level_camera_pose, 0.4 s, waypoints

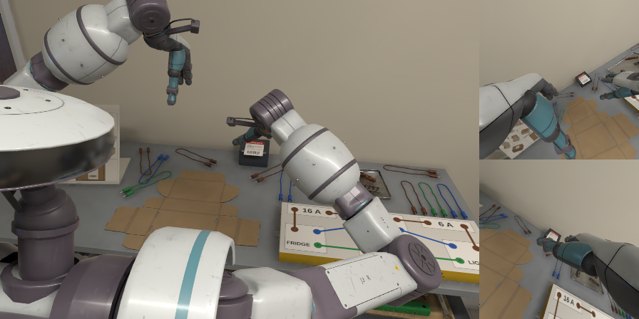R 81 584 955, 1 100 7, 12 -7 99, 62, tips 101 89 115, 36 169 129, 6 174 140. L -149 363 935, 0 100 0, -12 0 -99, 119, tips 22 14 152, 30 -130 154, 6 -130 154. Base. Camera 1711, 1 53 85, 100 -3 0
R520646489501600507512493599062t500500500i500500500m500500500 L463591484500600500488500401119t500500500i500500500m500500500 B500500500

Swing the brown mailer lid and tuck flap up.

R520646488501600507512493599032t471539477i501504495m500515487
